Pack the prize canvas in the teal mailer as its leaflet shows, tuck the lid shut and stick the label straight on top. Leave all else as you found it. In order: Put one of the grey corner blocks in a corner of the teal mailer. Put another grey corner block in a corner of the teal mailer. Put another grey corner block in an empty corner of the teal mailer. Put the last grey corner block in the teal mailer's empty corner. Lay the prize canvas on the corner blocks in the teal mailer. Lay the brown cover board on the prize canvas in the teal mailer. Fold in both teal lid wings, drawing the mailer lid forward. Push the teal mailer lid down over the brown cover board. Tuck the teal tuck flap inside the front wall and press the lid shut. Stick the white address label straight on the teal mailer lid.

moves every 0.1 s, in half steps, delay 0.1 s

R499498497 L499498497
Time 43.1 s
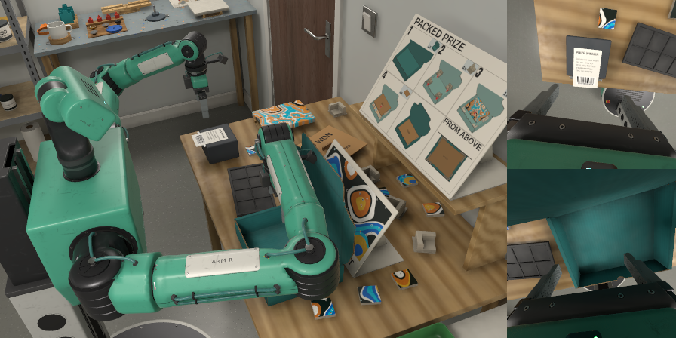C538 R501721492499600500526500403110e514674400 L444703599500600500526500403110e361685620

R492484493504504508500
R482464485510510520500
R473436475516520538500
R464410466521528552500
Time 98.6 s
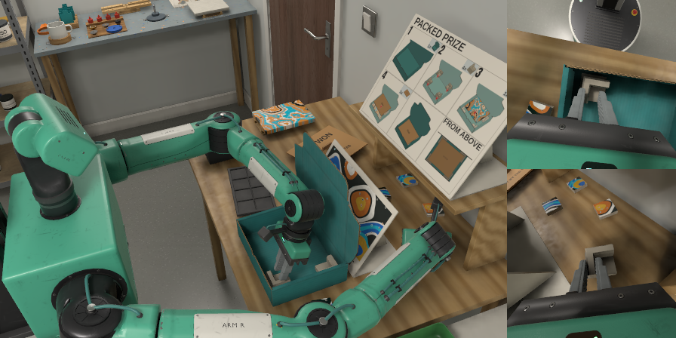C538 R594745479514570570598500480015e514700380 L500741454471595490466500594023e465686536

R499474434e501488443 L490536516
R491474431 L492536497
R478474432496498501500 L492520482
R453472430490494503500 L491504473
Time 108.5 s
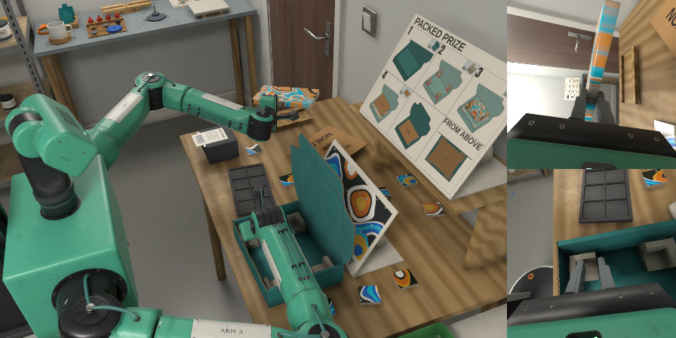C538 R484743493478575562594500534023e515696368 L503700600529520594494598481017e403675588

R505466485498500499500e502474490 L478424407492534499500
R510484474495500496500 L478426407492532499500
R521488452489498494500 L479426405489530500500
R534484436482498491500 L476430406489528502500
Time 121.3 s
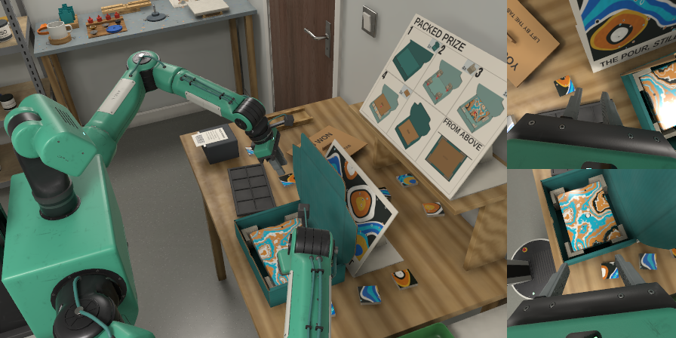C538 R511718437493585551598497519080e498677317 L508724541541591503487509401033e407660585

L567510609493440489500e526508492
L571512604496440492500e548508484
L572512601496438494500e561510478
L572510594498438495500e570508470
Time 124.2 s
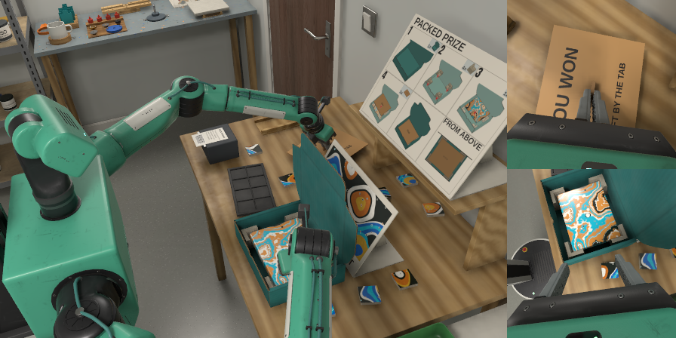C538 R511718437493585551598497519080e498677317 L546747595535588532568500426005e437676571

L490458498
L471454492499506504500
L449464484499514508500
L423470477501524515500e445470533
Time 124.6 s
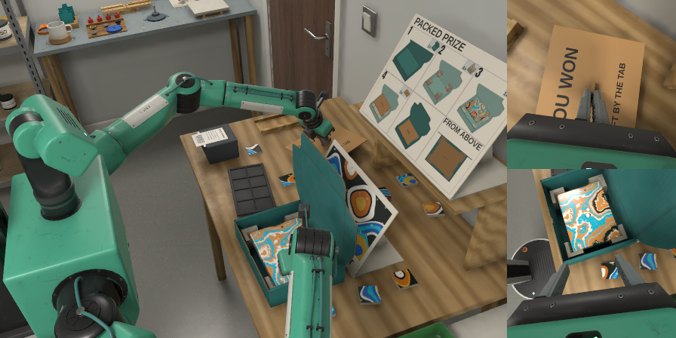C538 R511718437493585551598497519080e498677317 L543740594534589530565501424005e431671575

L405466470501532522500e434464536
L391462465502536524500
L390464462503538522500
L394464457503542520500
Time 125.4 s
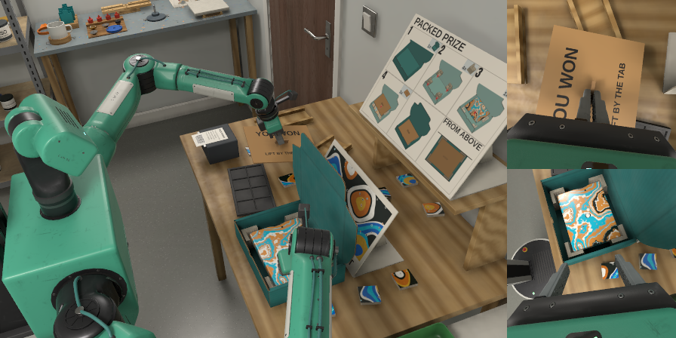C538 R511718437493585551598497519080e498677317 L504727578526595518515514402005e399663588

L418474415486566497500e420520516
L423476408481570495500e426524511
L427478401475570497500e440520508
L432480395473572499500
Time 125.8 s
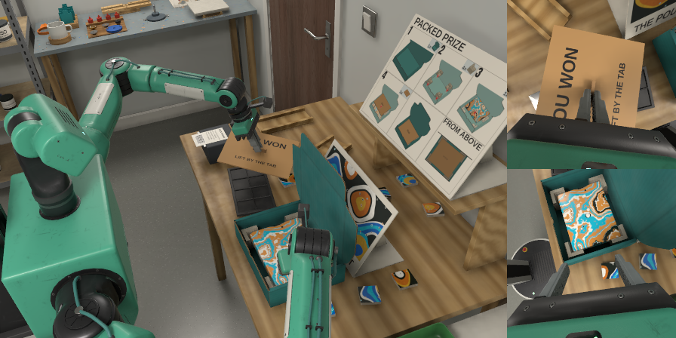C538 R511718437493585551598497519080e498677317 L487722561532595495468506405005e381666591

L441482387472570501500
L456488382476564502500
L472492377480558501500
L495500379485548501500e570484494
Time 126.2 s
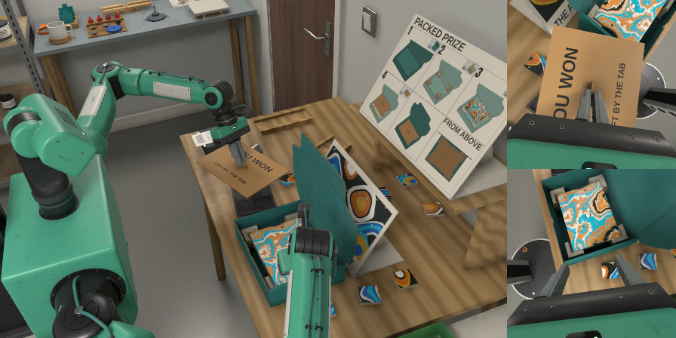C538 R511718437493585551598497519080e498677317 L474719535520590462424490436005e380669592

L511504381489540500500e592476487
L531508386495528496500
L544512390498518493500
L556514399501510492500e610486467
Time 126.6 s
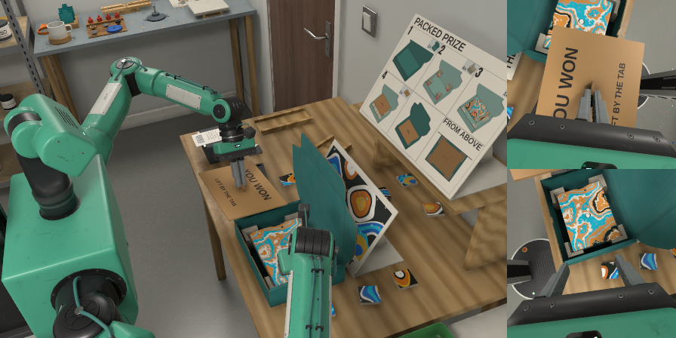C538 R511718437493585551598497519080e498677317 L477720513510588454411488457005e394666589

L563516404503506492500e610480459
L566516407503504491500e609484450
L566516407504504489500e604490446
L560512415502502490500e592492446
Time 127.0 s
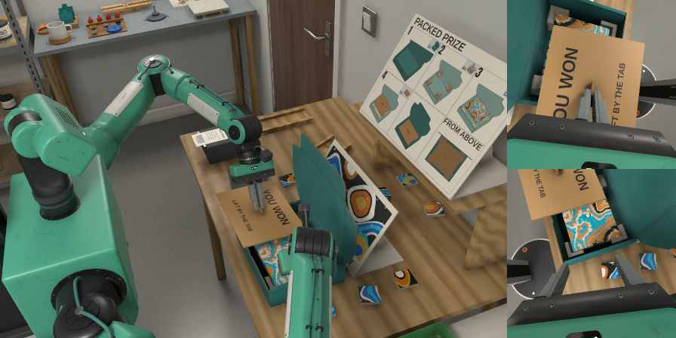C538 R511718437493585551598497519080e498677317 L492724490512588455407494463005e423661578

L554510428501502492500
L539512452502500494500
L525512473501500496500
L510508491
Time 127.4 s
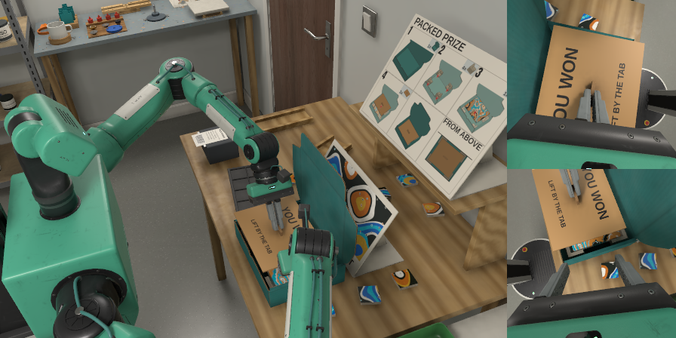C538 R512718437493585551598497519080e498677317 L502727478515588456407498464005e434661571

hold
hold
hold
L504516506501498498500
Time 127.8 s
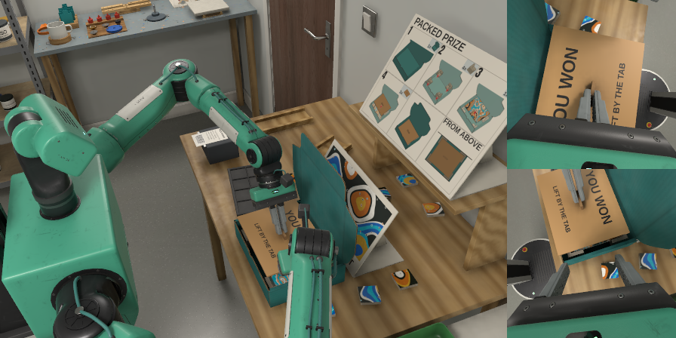C538 R511718437493585551598497519080e498677317 L503728476516588456407499464005e435661570

L511534510
L511546510
L508544507e510522497
L503540503e507518498
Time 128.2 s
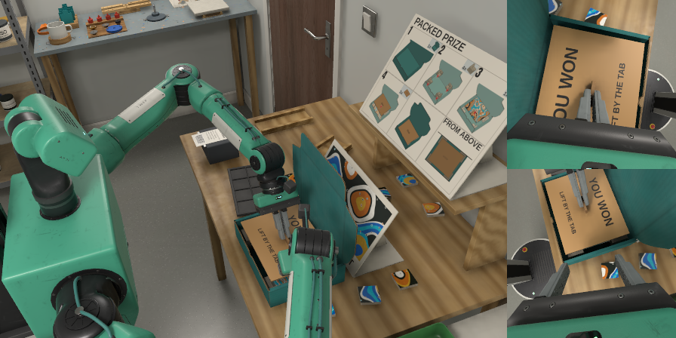C538 R512718437493585551598497519080e498677317 L505736478517588456407500464005e436665570

L497534501e508516496
L496520501
hold
L497500501
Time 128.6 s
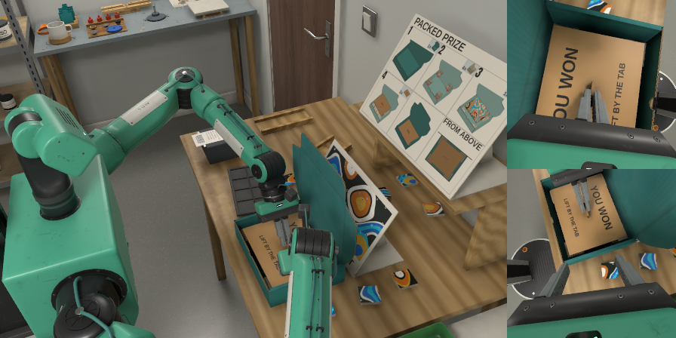C538 R511718437493585551598497519080e498677317 L506742478517588456407500464005e437668569

hold
L498498499
hold
L498498499500500500525
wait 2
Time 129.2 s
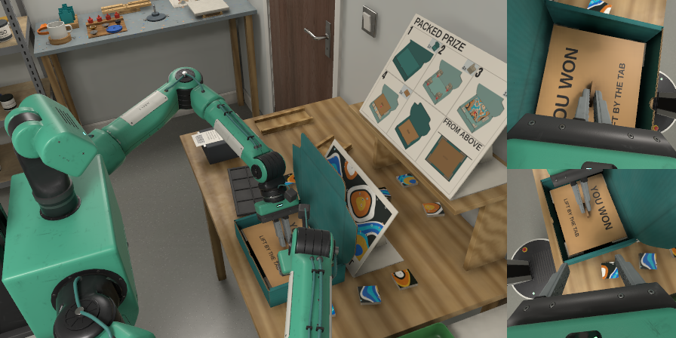C538 R511718437493585551598497519080e498677317 L506742478517588456407500464029e438668569

hold
L497492503
L495480509
L492466516
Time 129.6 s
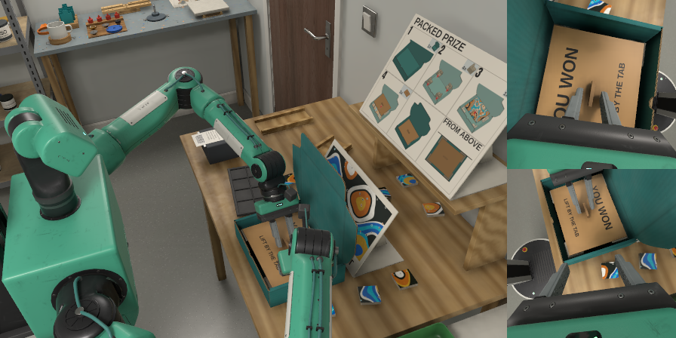C538 R512718437493585551598497519080e498677317 L506740479517588456407500464030e437667570

L489454524
L490448522
L493448512e485478507
L488462510e485480505
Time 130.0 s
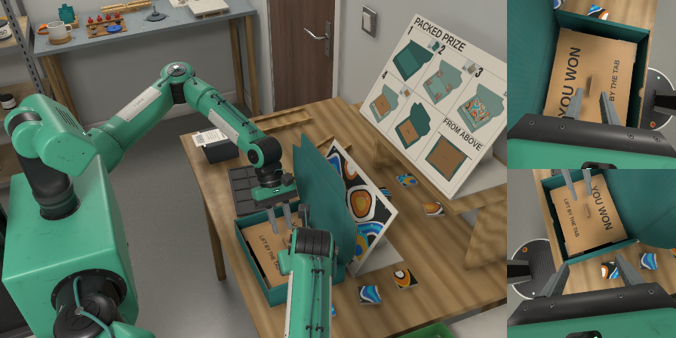C538 R511718437493585551598497519080e498677317 L504730483517588456407500463030e432663573

L477482515503498499500
L463500527
L450508539504498501500
L446512542
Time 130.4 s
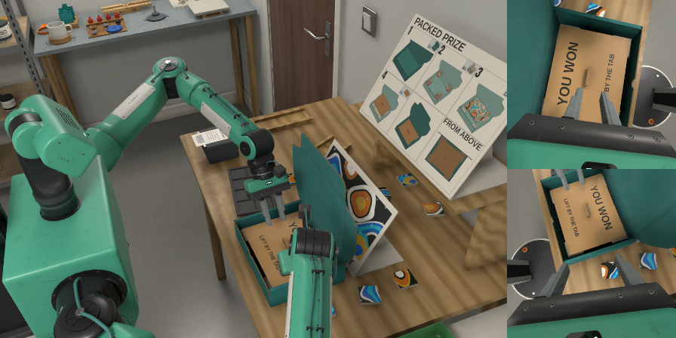C538 R512718437493585552598497519080e498677317 L498728487518589458407501463030e427662576

L450510537501502503500
L465506526
L483500511
Le500496500
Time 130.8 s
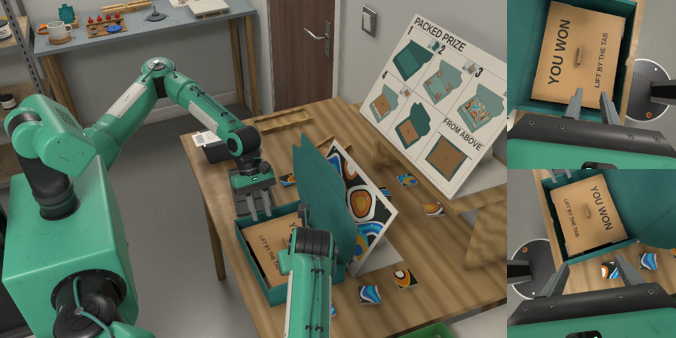C538 R511718437493585551598497519080e498677317 L490730494517589458407500463030e417664582

hold
hold
R498496499 L498496499
R498490499e501488503 L498490499e503492499
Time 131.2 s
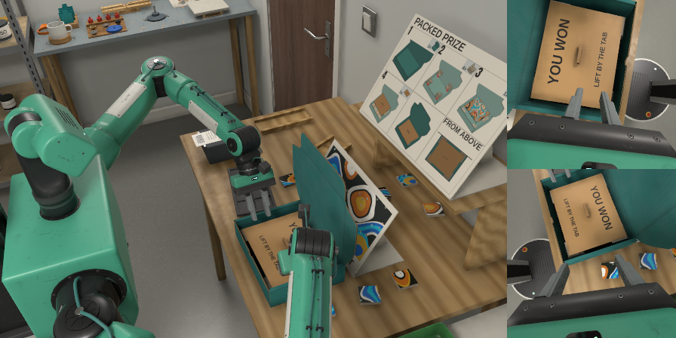C538 R511718437493585551598497519080e498677317 L490730494517589458407500463030e417663582

R498480499e501478503 L498480499e503480499
R498468499e501470503 L498470499e504470499
R498460499e503462503 L498462499e504464499
R498452499e503454503 L498454499e503456499
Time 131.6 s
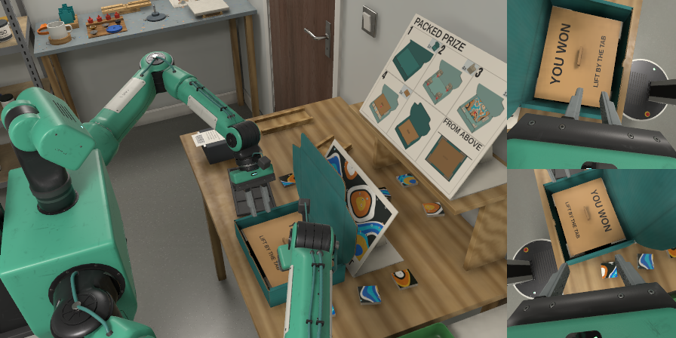C538 R512713437493585551598497519080e498673317 L490725494517589458407500463030e417659581

R497446501e503454503 L498446499e501454498
R497448501e503458503 L498446499e501458498
R498454499e503462503 L498454499e502464501
R498458499e501462503 L498458499e503462499
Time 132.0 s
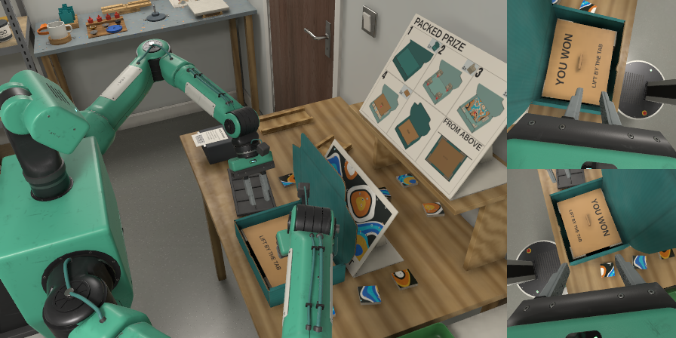C538 R511703437493585551598497519080e498663317 L490715494517589458407500463030e417650581

R498462499e501464503 L497464501e503464499
R498460499e503464503 L497460501e503464499
R498460499e501462503 L498460499e504464499
R498458499e501460503 L498458499e504460499
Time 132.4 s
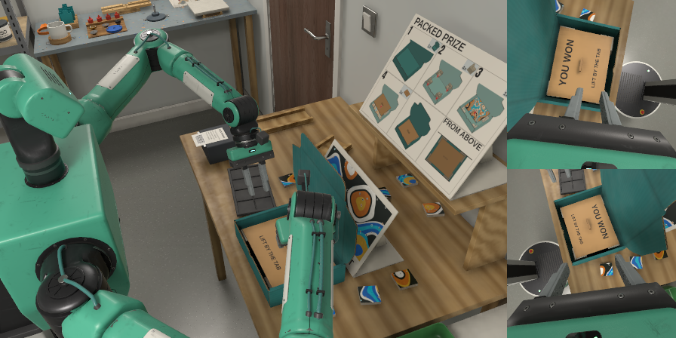C538 R512693437493585551598497519080e498653317 L490705494517589458407500463030e417639581

R496456499e501456503 L498456499e503458499
R496458499e503460503 L498458499e503462499
R498460499e503464503 L496460499e503464499
R497460501e503464503 L498460499e503462499
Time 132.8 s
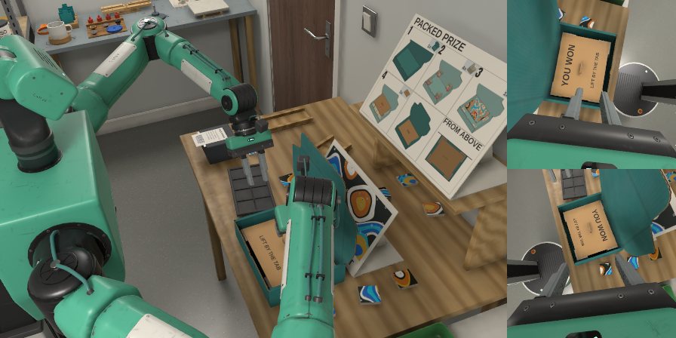C538 R512684437493585551598497519080e498644317 L490697494517589458407500463030e417631581

R497460501e503464503 L497460501e503464499
R498460499e503462503 L498460499e503464499
R498462499e501464503 L498462499e503466499
R498466499e503468503 L498466499e503470499
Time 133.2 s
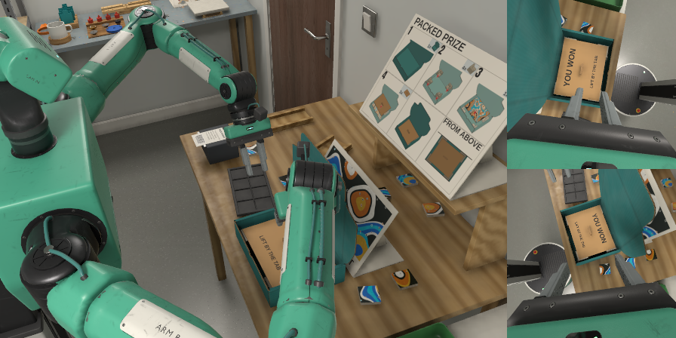C538 R512676437493585551598497519080e498636317 L490689494517589458407500463030e417623581

R498466499e503470503 L498466499e503470499
R498470499e503472503 L498470499e504470499
R496462499e503466503 L496462499e503464499
R496462501e503464503 L496462499e503464499
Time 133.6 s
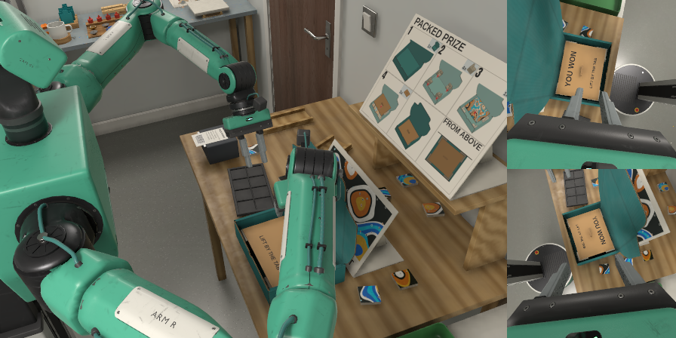C538 R512671437493585551598497519080e498632317 L490683494516589458407500463030e417618581

R496462499e503464503 L497462501e503466499
R498464499e503464503 L497464501e504466499
R500460500e503460503 L498460499e504462499
R497464501e503460503 L498466499e504462499
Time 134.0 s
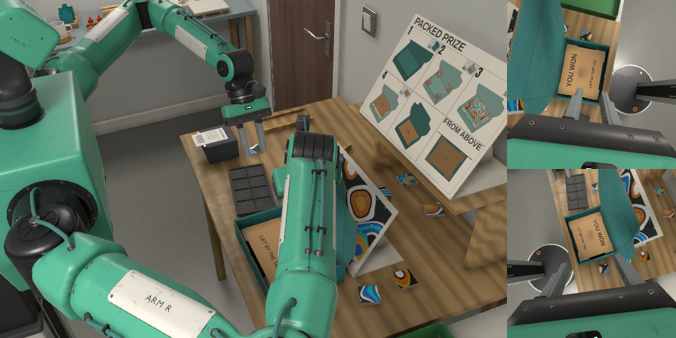C538 R512662437493585551598497519080e498621317 L490674494517589458407500463030e417607581

R496472499e501468503 L498474499e504470499
R496482499e501482503 L498482499e502482501
hold
hold
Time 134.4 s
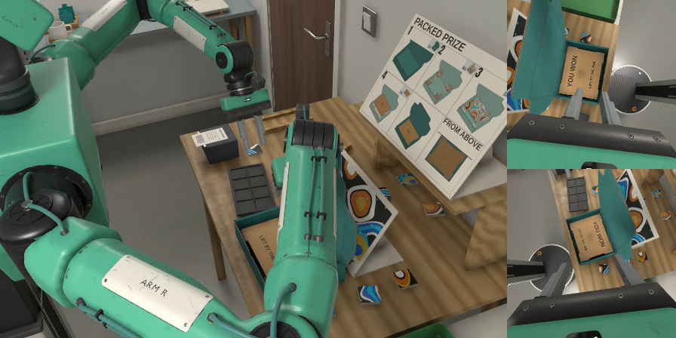C538 R511658437493585551598497519080e498617317 L490670494517589458407500463030e417603581

hold
hold
R500500500498500499460 L499498502
R516512504494498498460 L508504518502502501500
R537528509491494497460 L522512538504502501500
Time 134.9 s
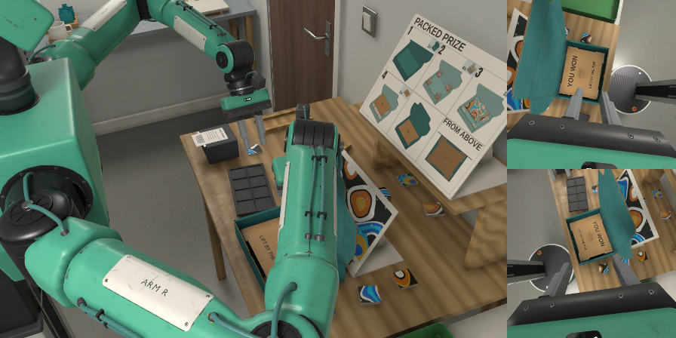C538 R513659437493586550598496520050e499617318 L491671495516590459407500464030e417604582

R560548517484492496480 L541522562508502503500
R575562521477490494500 L554530581511502504500e515508495
R588570521473488492500 L560538592521504506500
R588570521473488492500e540506585 L561540590528502506500
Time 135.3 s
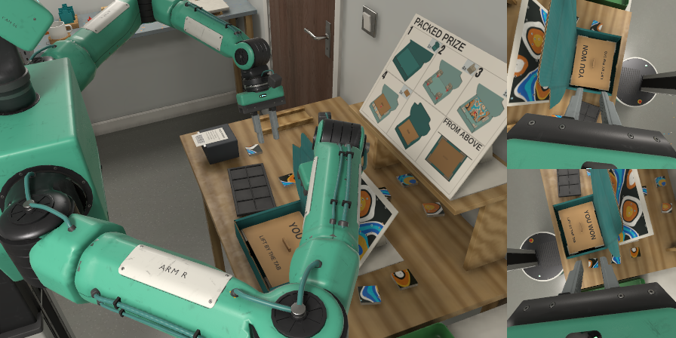C538 R529671441493593536596497528030e506619331 L502677511512593467406500466030e420605581

R577564515475488493500e535506585 L555534577526500505500
R565550513477490494500e528506576 L546526561521498506500
R541536511486494497500e518508556 L531522537
R523526508492498497500 L517520517506498500500
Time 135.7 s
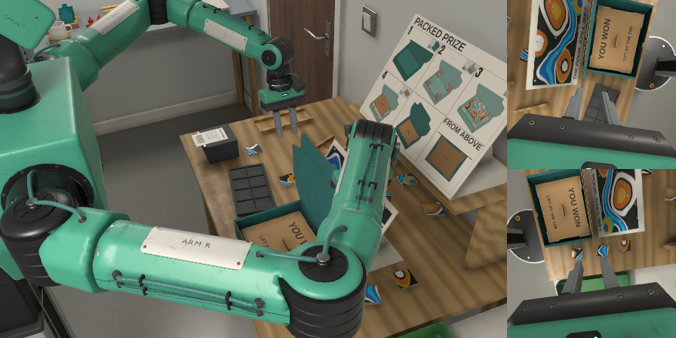C538 R543683445493598521594499535030e512620346 L512684525508598480406501465030e427606577

R508514503 L506512506
hold
hold
R498498499
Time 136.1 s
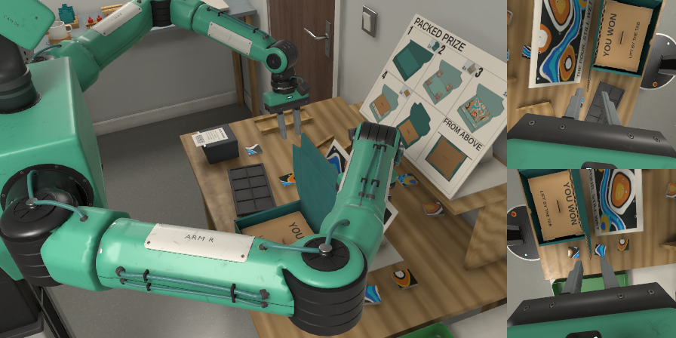C538 R544685445494598520593499535030e513621348 L513686526509598481406502465030e428607576

R497502501 L501500498
R494516504 L505514498499500502500
R489532507499500502500 L506530494
R488544509 L508542490
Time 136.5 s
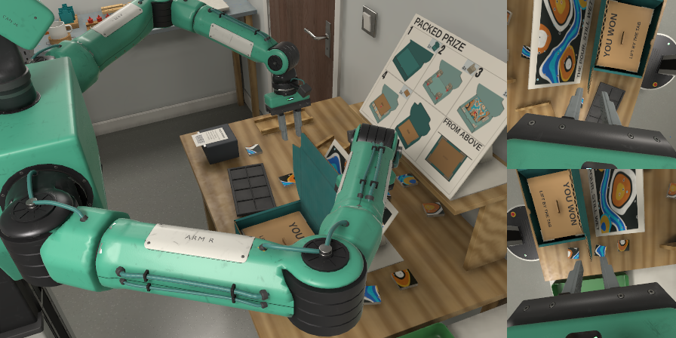C538 R543689446494598519594499535030e513623349 L514689525508598481406501465030e430609575

R492546510 L504544489
R493542508 L502540490
R494534506 L501534492498500499500e519516488
R494520504e503508514 L498520495e511510493
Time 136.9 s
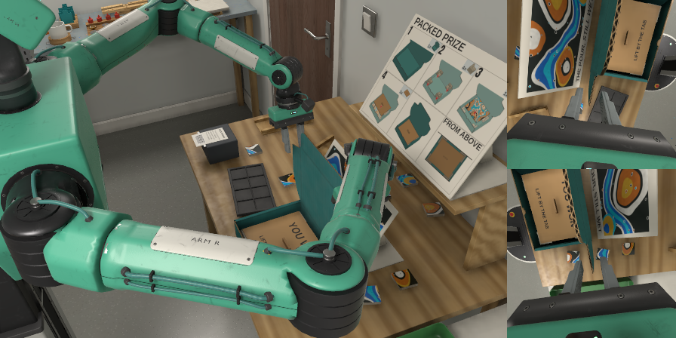C538 R542698448493598519594499535030e513628351 L515698524508598481406500465030e433613574

R497506501 L497504497500500500500
L496498499
hold
R498498499500500500470 L499498497500500500470
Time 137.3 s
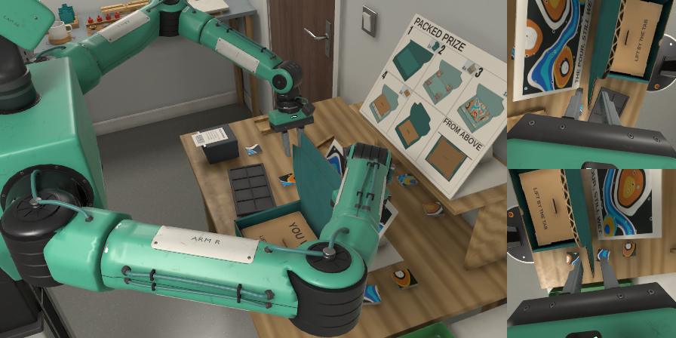C538 R542699448493598519594499535030e513627351 L515699523507598480406500465030e433613574

R498498499
L498498499
hold
R496498499500504500500 L496498499500498500500
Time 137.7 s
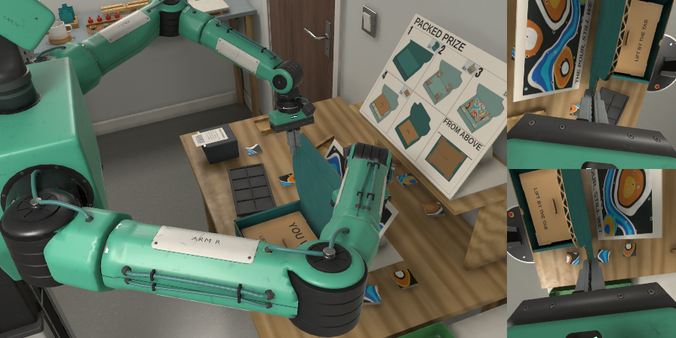C538 R542700448493598519594500535002e513627352 L516699523508598481406500465002e433613573

R492498497502518501500 L492498497500484500500
R487498495502536501500 L487498495500464500500
R479498494502558501500 L481498489500440500500e496480501
R472500496502576501500 L476498483499422502500
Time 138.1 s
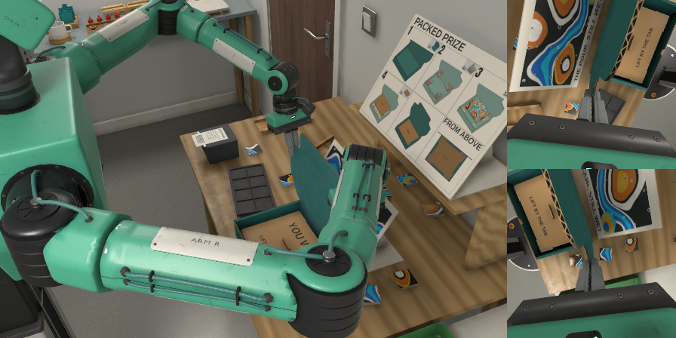C538 R540700448497598520598500517002e513627350 L514699523512598482414501448002e432612574

R470498502502588501500e499490496 L478498479499414502500
R468498507502594501500e503490510 L480498474501408503500
R468500512503592499500e506496519 L481498470500408500500e521490484
R465502515503592497500e508502526 L483500466501408498500e521514489
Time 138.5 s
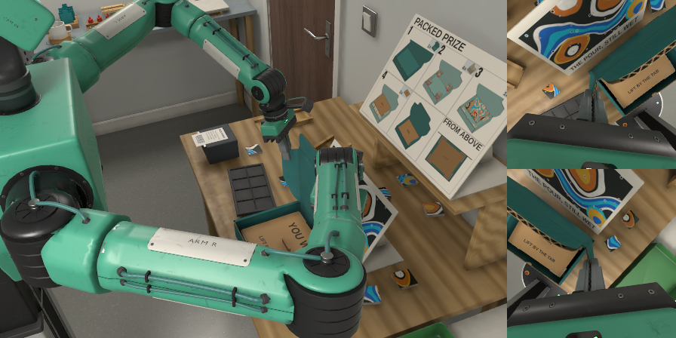C538 R533700449512598518585499447002e513625349 L510699517522597494471501404002e432606573

R460504515507586492500 L481504463501414492500e528516482
R457506514511580487500 L478506462501420485500
R454512511516566480500 L469510461502434477500
R450518503518550475500 L462514463502448471500
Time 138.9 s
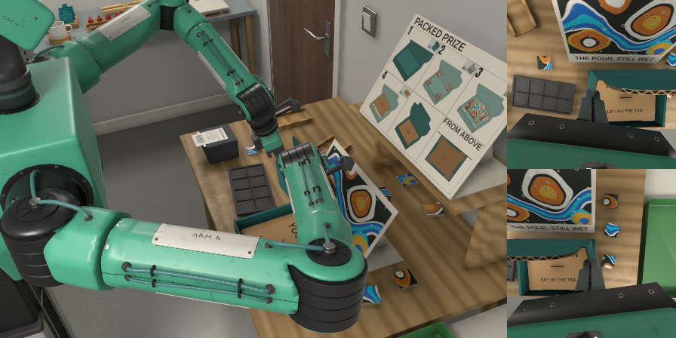C538 R525701451531594513540499408002e514628353 L505701511533594511529501404002e436608571

R446526495519526466500 L456524469507472464500
R443534488516508461500 L450530473512492462500
R444542484516500457500e492556504 L447538475515500459500e519564488
R446546485516498457500e490566509 L449544475518502457500
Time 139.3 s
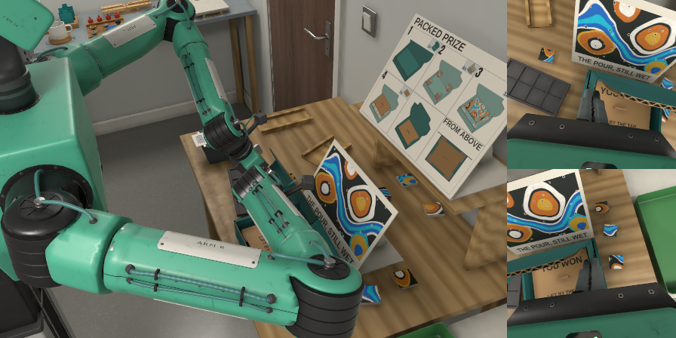C538 R516706449555582518528503404002e513635353 L497706506553582522542497409002e438616570

R452550487513498458500e488574517 L456546475517502459500e515608482
R455552488513498458500e484578522 L459548477515502459500e496634488
R465548492511498464500e483568524 L469544480513502464500e483626488
R470544494510498467500e485560524 L474540484511502470500e478608486
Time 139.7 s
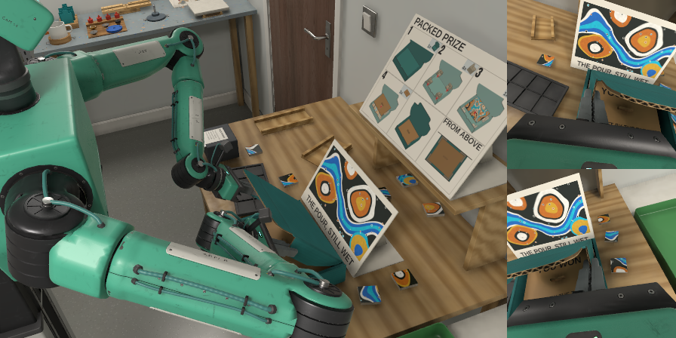C538 R506717445579555528530506405002e509653356 L487717502577555532541495409002e439644566

R477532498506498477500 L481530487508502477500e481576489
R483522500504498484500 L487520489505502485500e484552492
R491512501 L495508492e491524497
L496502492503504499500
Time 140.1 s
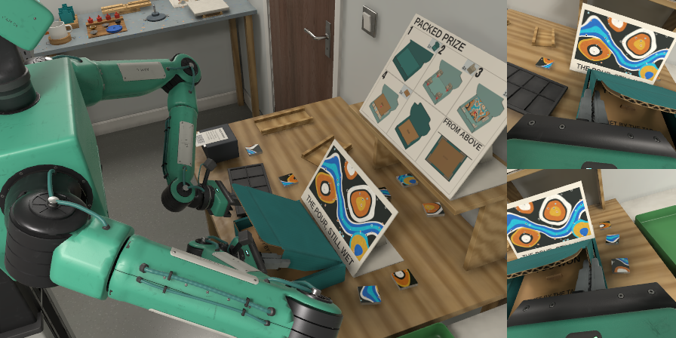C538 R504722444585543530530507405002e507660359 L484721502583544534541494409002e435655565

R497502503
hold
L500498494499502502540
L500498494499502502540e496504501
L498498493501502503540e490510503
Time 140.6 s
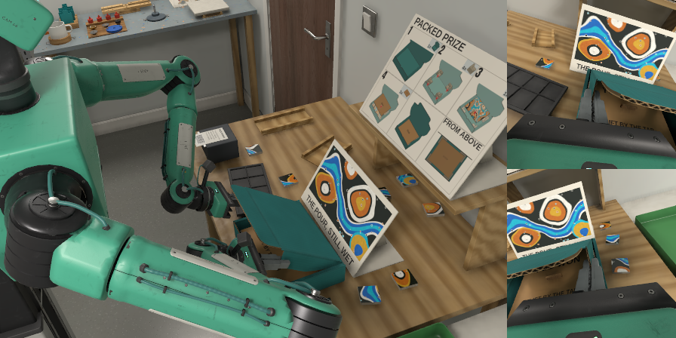C538 R504722444585543530531507405002e507660359 L484722501583543534540494409002e435656565

L498498493501504503540e491508501
L498498493501504503540
L498498493502502501540
L499500497500500500540
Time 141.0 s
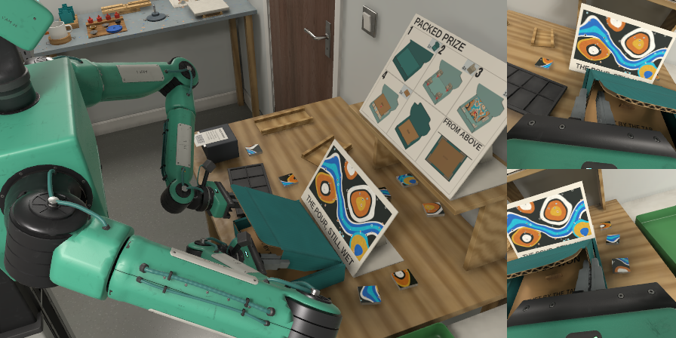C538 R503722444585543531531506405002e507660359 L484721501584544533539495408038e433658565

L500500500500500500540
L499498502500500500540
L497498501500500500540
L497498501500500500540
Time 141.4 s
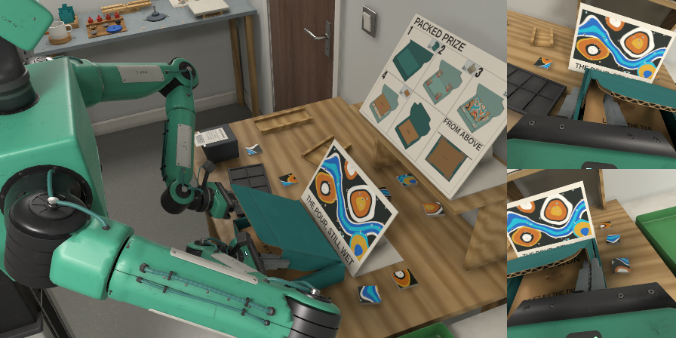C538 R503722444585543531531506405002e507660359 L484721500584544533540494408053e433658565

L498500499502500501536
hold
hold
hold
